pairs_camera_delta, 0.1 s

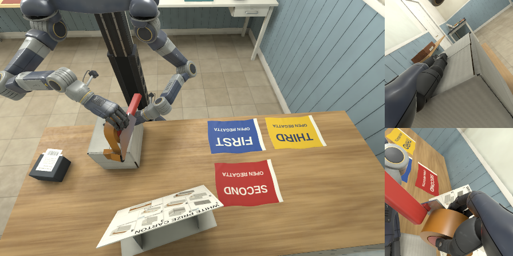R -297 -22 750, 18 69 70, 93 11 -34, 48, tips 16 17 124, 21 80 125, 4 80 125, -13 77 121, -27 75 109. L -336 -5 953, -47 57 67, 84 7 53, 29, tips 51 -105 74, 27 -144 97, 5 -154 101, -18 -145 97, -40 -123 85. Base. Camera 1745, 3 -54 -84

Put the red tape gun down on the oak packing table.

R: position x=+0 y=-8 z=-13 rotation rx=-0.1 ry=+0.0 rz=+0.0 grip=-15 thumb thumb_x=+3 thumb_y=+38 thumb_z=-12 index index_x=+0 index_y=-23 index_z=-5 middle middle_x=+0 middle_y=-13 middle_z=-3 ring ring_x=+0 ring_y=-4 ring_z=-1 little little_x=+0 little_y=-1 little_z=+0 | L: position x=+0 y=+0 z=+1 rotation rx=-0.2 ry=+0.1 rz=+0.0 grip=-1 thumb thumb_x=+3 thumb_y=+1 thumb_z=+0 index index_x=+0 index_y=+0 index_z=-1 middle middle_x=+0 middle_y=-1 middle_z=-1 ring ring_x=+0 ring_y=+0 ring_z=+0 little little_x=+0 little_y=+0 little_z=+0 | base forward=+0 left=+0 turn_left=+0.0
